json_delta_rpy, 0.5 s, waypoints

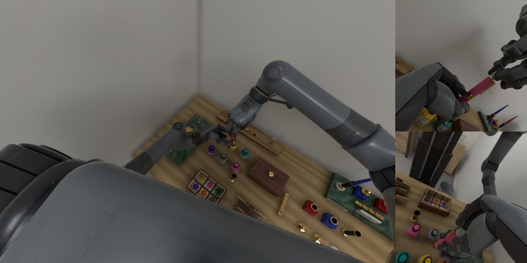R 439 -20 234, 0 0 -100, -80 60 0, 24, tips 16 27 123, 25 67 124, 6 68 124, -13 40 66. L 440 -12 143, -17 -99 -1, -99 17 -1, 8, tips 17 -34 124, 25 -59 125, 6 -59 124, -14 -42 56. Base. Head 20 60. Camera 113 22 729, 47 17 -87, 34 -94 0

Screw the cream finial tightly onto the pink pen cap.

{"right": {"position": {"x": -1.0, "y": 2.5, "z": -0.2}, "rotation": {"roll": -0.1, "pitch": 0.0, "yaw": -0.1}, "grip": 0.16, "thumb": {"thumb_x": 1.0, "thumb_y": 5.0, "thumb_z": 0.0}, "index": {"index_x": 0.0, "index_y": -4.0, "index_z": 0.0}, "middle": {"middle_x": 0.0, "middle_y": -4.1, "middle_z": 0.0}, "ring": {"ring_x": -0.2, "ring_y": 0.0, "ring_z": -0.5}}, "left": {"position": {"x": 1.0, "y": 0.0, "z": 0.3}, "rotation": {"roll": -0.1, "pitch": 0.6, "yaw": -0.1}, "grip": 0.00, "thumb": {"thumb_x": 3.1, "thumb_y": -21.9, "thumb_z": -8.2}, "index": {"index_x": -1.0, "index_y": 12.7, "index_z": -4.8}, "middle": {"middle_x": 0.0, "middle_y": 8.4, "middle_z": -3.6}, "ring": {"ring_x": 0.2, "ring_y": 0.7, "ring_z": 0.5}}, "head": {"pan": -0.1, "tilt": -0.1}}
